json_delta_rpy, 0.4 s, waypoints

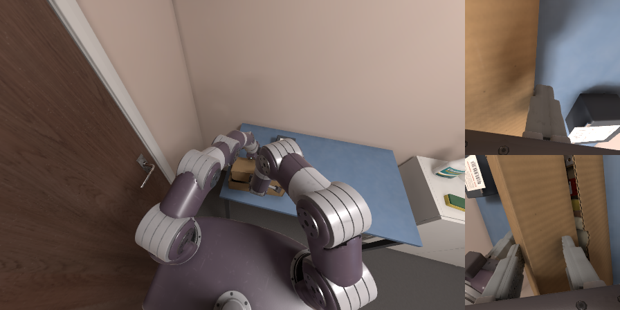R 457 -13 957, 64 -1 -77, -77 -1 -64, 48. L 604 15 898, 20 -31 -93, 98 -1 21, 0. Base. Camera 12 18 1764, 55 14 -82, 24 -97 0

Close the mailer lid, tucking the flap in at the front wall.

{"right": {"position": {"x": -0.1, "y": 0.1, "z": -16.3}, "rotation": {"roll": 0.6, "pitch": 0.2, "yaw": -0.5}, "grip": 0.54}, "left": {"position": {"x": 0.0, "y": 0.0, "z": -0.7}, "rotation": {"roll": 0.1, "pitch": 0.2, "yaw": 0.1}, "grip": 0.04}, "base": {"forward": 0.4, "left": -0.2, "turn_left": 0.0}}
